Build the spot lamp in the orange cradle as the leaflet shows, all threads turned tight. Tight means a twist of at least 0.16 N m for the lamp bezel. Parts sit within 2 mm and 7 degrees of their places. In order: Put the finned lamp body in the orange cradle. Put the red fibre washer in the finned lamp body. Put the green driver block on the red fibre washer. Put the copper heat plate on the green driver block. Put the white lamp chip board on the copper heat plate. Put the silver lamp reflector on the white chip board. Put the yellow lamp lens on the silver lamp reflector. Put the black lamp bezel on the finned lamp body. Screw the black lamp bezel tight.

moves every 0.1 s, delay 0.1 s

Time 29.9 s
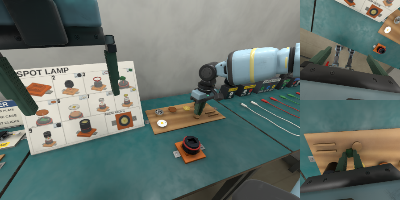C533 R565591364500600500410500456019e608511305 L472526289500600499589500547110e418505246

hold
R500500500500500500496
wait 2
R500492500500498500500
R500482499500495500500
R498472497500490500500
R496468493500486500500
R493474486500484500500
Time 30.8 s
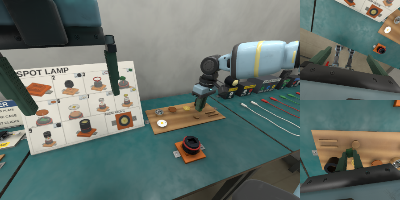C533 R564582363500600500415500447019e609509303 L472526289500600499589500547110e418505246

R491485480500483499500
R489493478500482499500
R487496476500482500500
R487497475500483500500
R488496475500483500500
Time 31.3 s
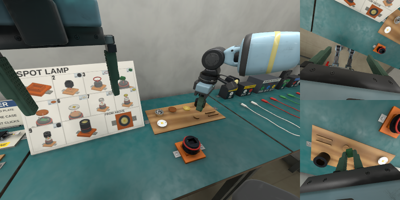C533 R559575352500600500437501422019e612507299 L472526289500600499589500547110e418505246

R488496475500483500500
R487497475499483500500
R487497475499482500500
R487497475500482500500
R487497475500483500500
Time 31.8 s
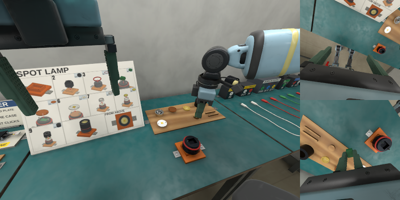C533 R551574338501600500466500406019e615506296 L472526289500600499589500547110e418505246

R488497476500483500500
R488497476499483500500
R487496475499483500500
R487497475500482500500
R488497476500482501500
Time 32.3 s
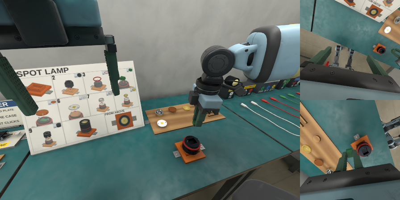C533 R544572324501600500499500400019e614504295 L472526289500600499589500547110e418505246

R488499476500483501500
R489502478500485500500
R491506484499489500500
R495509490499493500500
R498507496
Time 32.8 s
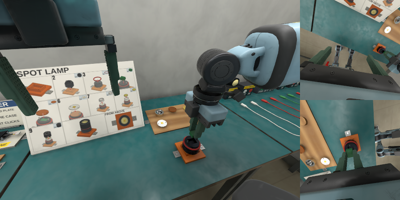C533 R538573314500600500526500403019e612502295 L472526289500600499589500547110e418505246

hold
hold
R500500500
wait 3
R500506500
R500511500
